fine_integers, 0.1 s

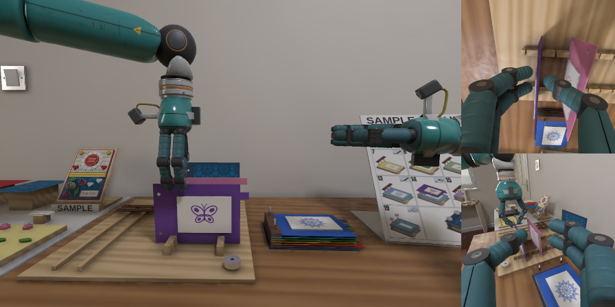R 605 125 214, -21 98 1, 98 21 0, 26, tips 0 -22 146, 12 21 147, -12 21 147. L 449 369 132, 0 0 -100, 83 56 0, 13, tips 0 16 145, 12 -15 146, -12 -15 147. Base. Head 36 4. Camera 173 53 213, 81 58 -8, 58 -81 0
60485,12487,21370,-10451,-12998,-10531,2615,0,-2209,14580,1151,2104,14656,-1152,2128,14663,44941,36914,13194,14704,27742,57,1325,0,1570,14531,1152,-1476,14630,-1151,-1454,14656,0,0,0,6198,770

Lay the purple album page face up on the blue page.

60486,12486,21370,-10451,-12999,-10532,2664,0,-2218,14578,1152,2113,14648,-1151,2139,14658,44914,36943,12738,14734,27730,58,1353,0,1593,14545,1152,-1433,14631,-1152,-1481,14681,5,-15,1,6195,773
